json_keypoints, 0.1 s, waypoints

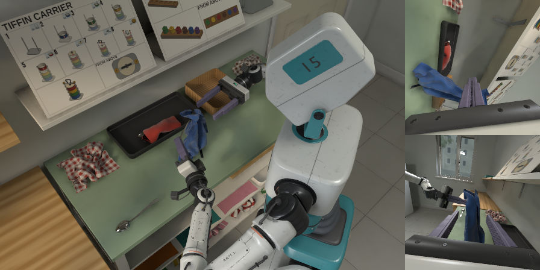R 455 -136 1004, 39 91 -16, 92 -39 -1, 83. L 488 40 982, 73 -69 1, 31 34 89, 2. Base. Camera 51 764 1942, 29 -61 -74, -90 -43 0
{"right": {"points": [408.8, -245.3, 1022.9, 407.5, -116.0, 1004.0, 502.6, -156.5, 1003.3]}, "left": {"points": [401.4, 122.4, 981.1, 491.8, 43.5, 991.6, 485.0, 36.1, 972.5]}, "base": [0.0, 0.0, 0.000]}

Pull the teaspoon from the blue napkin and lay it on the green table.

{"right": {"points": [407.3, -235.5, 1000.6, 405.1, -104.7, 986.3, 504.5, -147.9, 986.2]}, "left": {"points": [401.6, 122.5, 981.6, 491.6, 43.1, 991.0, 485.4, 36.5, 973.1]}, "base": [0.0, 0.1, 0.000]}
